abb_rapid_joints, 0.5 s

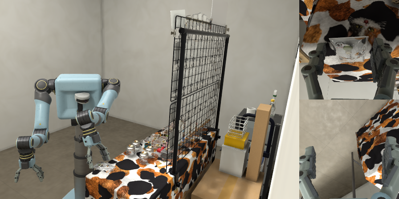R joints 29 0 86 0 -115 0, 512 -242 846, -2 0 -100, 0 100 0, 104. L joints 66 -17 47 -27 -98 47, 702 133 1031, 30 27 -91, -64 77 2, 76. Torso joints 463. Camera 1692 143 1617, -94 21 -26, 21 98 4
T_ROB_R: MoveAbsJ [29.4,-0.1,86.2,-0.3,-114.9,-0.1], vmax, fine, tool0;
T_ROB_R: g_MoveTo 104.0;
T_ROB_L: MoveAbsJ [66.1,-17.1,47.0,-27.5,-97.5,47.2], vmax, fine, tool0;
T_ROB_L: g_MoveTo 76.3;
Set_torso [462.9];

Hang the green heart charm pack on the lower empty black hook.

T_ROB_L: MoveAbsJ [64.9,-17.3,47.8,-25.0,-99.4,53.3], vmax, fine, tool0;
